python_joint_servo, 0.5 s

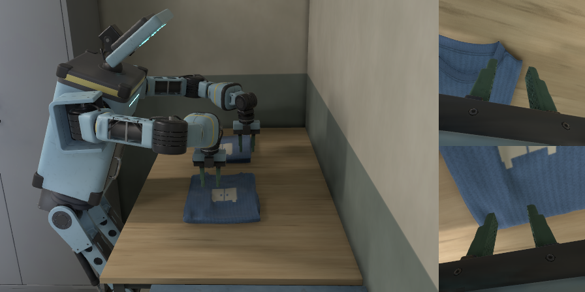R joints 113 35 -104 113 88 -78 -10, 424 -132 125, -1 0 -100, 100 -2 -1, 42. L joints 100 38 -86 84 82 -86 -45, 559 234 117, 0 -1 -100, 100 -1 0, 40. Torso joints 457. Base. Camera 532 -1680 831, -4 94 -34, 100 4 -3
right.servo_j([1.972, 0.609, -1.818, 1.975, 1.528, -1.359, -0.183])
right.gripper.move(0.042)
left.servo_j([1.747, 0.664, -1.503, 1.461, 1.437, -1.506, -0.783])
left.gripper.move(0.040)
torso.move(0.457)
base.move(0.000, 0.000, 0.000)

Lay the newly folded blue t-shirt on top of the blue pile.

right.servo_j([1.937, 0.385, -1.791, 1.931, 1.513, -1.368, 0.002])
left.servo_j([1.728, 0.618, -1.508, 1.447, 1.417, -1.492, -0.751])
